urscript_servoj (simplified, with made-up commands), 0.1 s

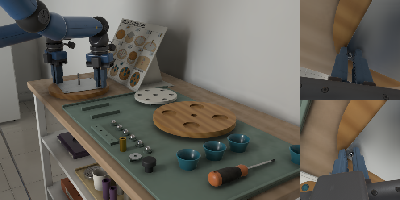R joints -41 35 50 0 -85 167, 493 148 36, 0 0 -100, -81 58 0, 14. L joints 11 -15 114 0 -100 -167, 339 265 35, 0 0 -100, 41 -91 0, 14. Torso joints 818. Base. Camera 235 -1126 429, 32 88 -34, 94 -34 0
right: servoj([-0.7213, 0.6110, 0.8654, 0.0002, -1.4794, 2.9134])
right: rq_move(217)
left: servoj([0.1889, -0.2543, 1.9945, -0.0009, -1.7412, -2.9092])
left: rq_move(217)
set_torso([0.818])
set_base([0.000, 0.000, 0.0000])

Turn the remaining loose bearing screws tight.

right: servoj([-0.7220, 0.6048, 0.8785, 0.0002, -1.4862, 2.9141])
set_base([0.000, 0.000, -0.0001])
